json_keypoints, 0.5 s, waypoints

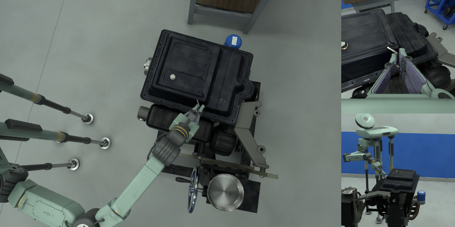R 399 729 1020, -27 76 -59, 95 32 -1, 4. Camera 476 552 1885, -14 9 -99, 56 83 0
{"arm": {"points": [431.2, 637.7, 1090.2, 387.8, 725.6, 1019.9, 410.5, 733.3, 1019.6]}}

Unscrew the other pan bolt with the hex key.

{"arm": {"points": [475.8, 668.5, 1089.9, 396.3, 725.8, 1019.9, 409.6, 740.7, 1019.8]}}
